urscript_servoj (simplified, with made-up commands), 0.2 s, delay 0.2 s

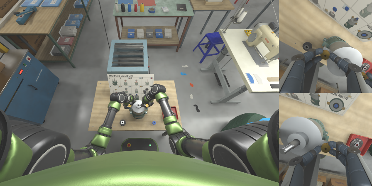R joints -14 1 89 39 -95 84, 429 -62 942, 0 -1 -100, 37 -93 1, 18, tips 0 -19 146, 12 17 147, -12 16 147. L joints -14 -9 99 31 -64 125, 429 80 943, 0 1 -100, 47 -88 -1, 17, tips 0 18 146, 12 -15 147, -12 -17 146. Torso joints 839. Base. Head 0 63. Camera 96 0 1824, 45 0 -89, 0 -100 0
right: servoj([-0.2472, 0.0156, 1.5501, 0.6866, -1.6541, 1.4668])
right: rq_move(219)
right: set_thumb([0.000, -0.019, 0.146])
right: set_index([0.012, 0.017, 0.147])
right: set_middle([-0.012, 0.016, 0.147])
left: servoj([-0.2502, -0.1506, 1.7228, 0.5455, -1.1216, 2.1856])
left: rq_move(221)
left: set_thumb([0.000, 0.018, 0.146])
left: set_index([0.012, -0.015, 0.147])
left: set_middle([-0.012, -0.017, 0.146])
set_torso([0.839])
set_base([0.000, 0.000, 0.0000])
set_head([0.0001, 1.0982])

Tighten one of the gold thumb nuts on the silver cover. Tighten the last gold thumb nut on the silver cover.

right: servoj([-0.3212, -0.1495, 1.7204, 0.4480, -1.0222, 2.3949])
right: rq_move(255)
right: set_thumb([0.000, 0.004, 0.135])
right: set_index([0.012, 0.000, 0.140])
right: set_middle([-0.012, 0.001, 0.140])
left: servoj([-0.2085, 0.0227, 1.5411, 0.6718, -1.7622, 1.3179])
left: rq_move(255)
left: set_thumb([0.000, -0.003, 0.136])
left: set_index([0.012, -0.001, 0.140])
left: set_middle([-0.012, -0.002, 0.141])
